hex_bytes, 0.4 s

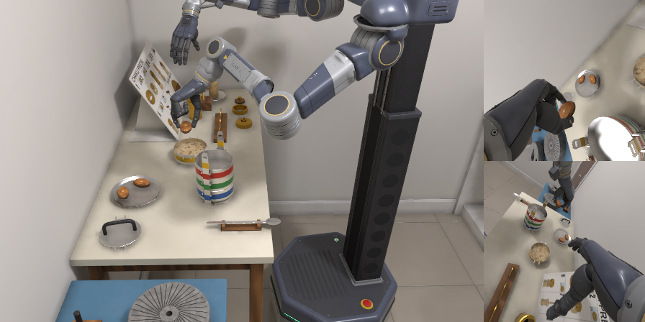R -186 562 1507, 1 100 -1, -28 0 -96, 96, tips 13 -27 114, 21 121 114, 4 122 116, -13 122 113, -28 116 93. L -170 631 1136, 1 96 -28, 100 -1 2, 17, tips 16 -25 124, 15 -70 125, 6 -45 64, -10 -42 58, -21 -41 52. Base. Camera 883, 0 56 83, 100 1 0

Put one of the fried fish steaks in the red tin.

8047FB7FE800800800000800800800800800800800800800800800800800800800781A1B8D781F80C7F7FA7800800800800800800800800800800800800800800800800800800
